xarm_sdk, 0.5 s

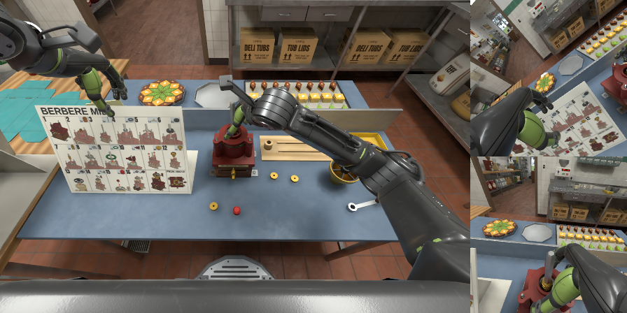R 503 10 218, 12 50 -86, 97 -25 -1, 83, tips 15 -6 124, 20 103 125, 5 79 123, -10 40 65, -21 40 59. L 443 275 342, 0 0 -100, -100 0 0, 42, tips 15 -18 125, 24 -75 126, 6 -75 125, -9 -40 66, -21 -39 60. Base. Head 0 54. Camera 96 2 618, 58 0 -81, 0 -100 0
right.set_servo_cartesian([503.1, 10.3, 218.4, -179.4, -30.7, 75.1])
right.set_gripper_position(732)
right.move_thumb(15.3, -6.5, 123.7)
right.move_index(20.1, 103.1, 125.0)
right.move_middle(5.2, 79.3, 123.3)
right.move_ring(-9.8, 40.3, 65.5)
right.move_little(-21.1, 39.5, 58.6)
left.set_servo_cartesian([442.5, 275.3, 342.0, 180.0, -0.3, -89.9])
left.set_gripper_position(376)
left.move_thumb(14.9, -17.8, 124.8)
left.move_index(24.2, -75.2, 125.7)
left.move_middle(6.1, -75.5, 125.2)
left.move_ring(-9.4, -40.0, 65.6)
left.move_little(-21.4, -38.7, 59.7)
base.move(0.0, 0.0, 0.0)
head.move(0.1, 54.4)

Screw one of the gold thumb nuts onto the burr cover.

right.set_servo_cartesian([503.0, 10.3, 218.2, -179.4, -30.7, 75.1])
right.set_gripper_position(850)
right.move_thumb(15.9, -12.4, 122.9)
right.move_index(24.1, 106.1, 124.0)
right.move_middle(6.2, 106.3, 125.3)
right.move_ring(-9.8, 40.4, 65.8)
right.move_little(-21.5, 39.6, 59.2)
left.set_servo_cartesian([442.4, 275.4, 342.1, 180.0, -0.2, -89.9])
left.move_thumb(14.6, -18.4, 124.5)
left.move_index(24.2, -75.0, 125.7)
left.move_middle(6.0, -75.6, 125.3)
left.move_ring(-9.5, -40.4, 65.7)
left.move_little(-21.2, -38.6, 59.7)
